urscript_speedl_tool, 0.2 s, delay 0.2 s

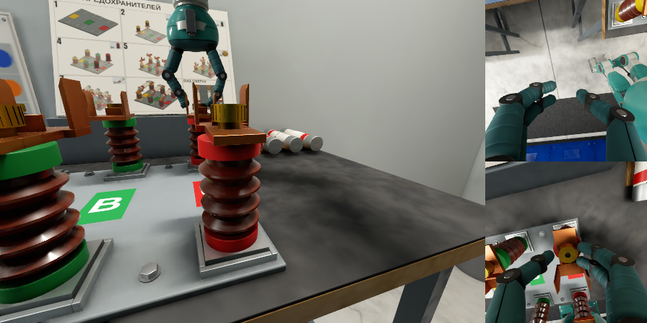R -88 -7 396, 0 100 1, 99 -1 15, 33, tips 0 -26 146, 12 25 147, -12 23 146. L -441 -98 -123, 0 100 -1, 99 0 11, 29, tips 0 24 146, 12 -22 146, -12 -23 147. Base. Camera 142, 0 29 96, 100 0 0

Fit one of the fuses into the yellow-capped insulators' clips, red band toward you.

speedl(in_tool([0.005, 0.006, -0.058, 0.00, 0.00, 0.00]), a=5) # right
rq_move(193) # right
set_thumb([0.000, -0.011, -0.001]) # right
set_index([0.000, 0.014, 0.000]) # right
set_middle([0.000, 0.012, -0.003]) # right
speedl(in_tool([0.000, 0.000, 0.000, 0.00, 0.00, 0.00]), a=5) # left
rq_move(197) # left
set_thumb([0.000, 0.000, 0.000]) # left
set_index([0.000, 0.000, 0.000]) # left
set_middle([0.000, 0.000, 0.000]) # left
set_base([0.000, 0.000, 0.00])
